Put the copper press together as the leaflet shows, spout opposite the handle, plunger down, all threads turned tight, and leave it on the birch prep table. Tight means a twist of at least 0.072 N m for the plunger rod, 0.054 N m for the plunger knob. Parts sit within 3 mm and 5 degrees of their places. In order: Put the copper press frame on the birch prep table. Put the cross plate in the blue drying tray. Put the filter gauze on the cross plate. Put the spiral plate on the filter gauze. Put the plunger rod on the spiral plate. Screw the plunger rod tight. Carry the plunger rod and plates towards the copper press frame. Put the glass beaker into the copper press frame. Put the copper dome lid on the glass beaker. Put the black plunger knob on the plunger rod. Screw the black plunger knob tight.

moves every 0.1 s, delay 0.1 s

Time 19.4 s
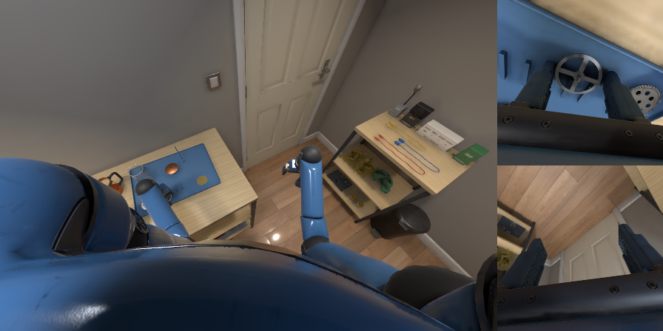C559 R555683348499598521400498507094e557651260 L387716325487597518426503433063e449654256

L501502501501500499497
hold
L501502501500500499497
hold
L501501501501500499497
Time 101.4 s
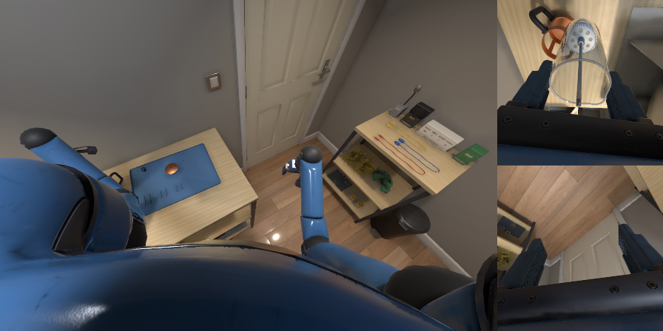C559 R555683348499598520400498507094e557651260 L327660324484598493537499407069e400630287

L499499501
L492499505500499500500
L485500509500498500500
L481500510501498499500
L481500510501498499500
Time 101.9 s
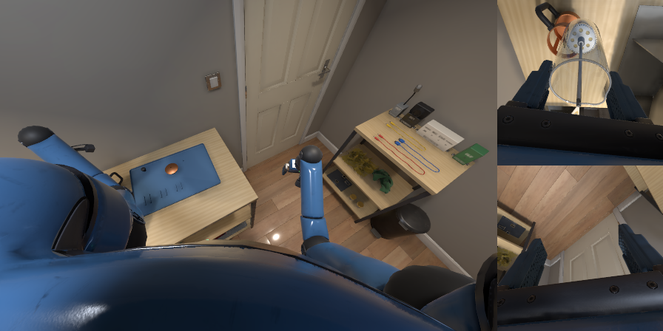C559 R555683348499598520400498507094e557651260 L322660328485599493539499408069e395624290

L481500511
L483500510500498501500
L490499505
L497499501501500500500
L500502500
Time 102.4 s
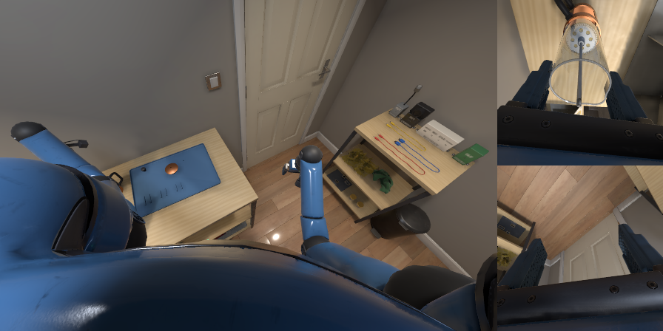C559 R555683348499598520400498507094e557651260 L314661331485599493541500409069e389617292

L500505500500500500500
L501507500
L500508500
L500508499
L501507499
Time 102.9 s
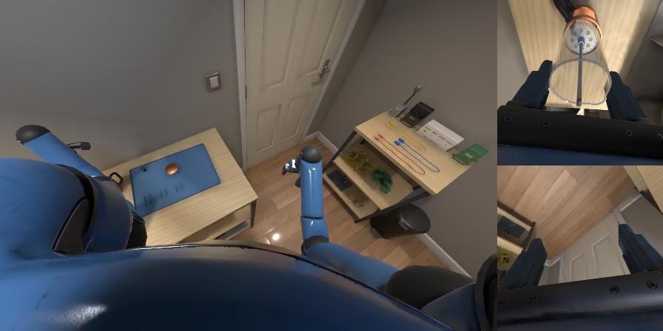C559 R555683348499598520400498507094e557651260 L314665331485599493541500409069e390617292

hold
hold
hold
L500499500
L500502500
L500513500
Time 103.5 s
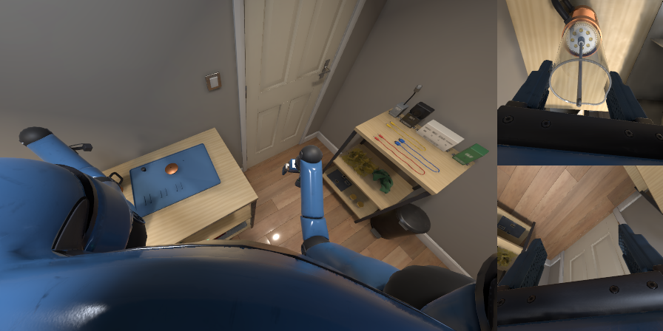C559 R555683348499598520400498507094e557651260 L314666331485599493541500409069e390618292

L501525500
L501531499
L500531500
L500529500
L500526500
